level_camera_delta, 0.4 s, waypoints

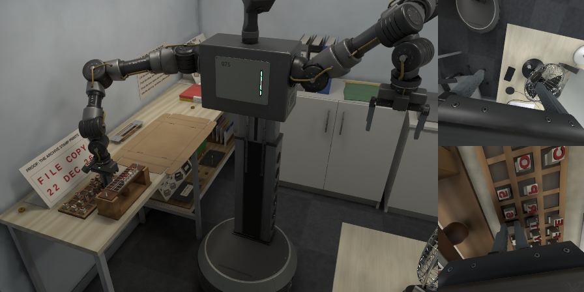R -502 945 1230, 0 100 0, -93 0 37, 15. L 464 475 845, 0 100 0, 91 0 -41, 110. Base. Camera 976, -1 52 85, 100 2 0

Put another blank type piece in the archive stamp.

R500456499500500500493 L500500500 B500500500
